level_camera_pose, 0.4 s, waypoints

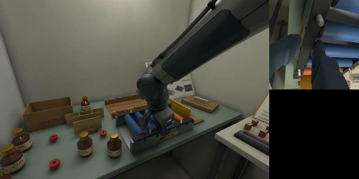R 113 307 410, 23 89 40, -46 -26 85, 24. Base. Camera 377, 1 34 94, 100 -3 0
R528577352523589540454474585024 B500500500

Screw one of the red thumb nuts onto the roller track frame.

R518562348516589543436476573037
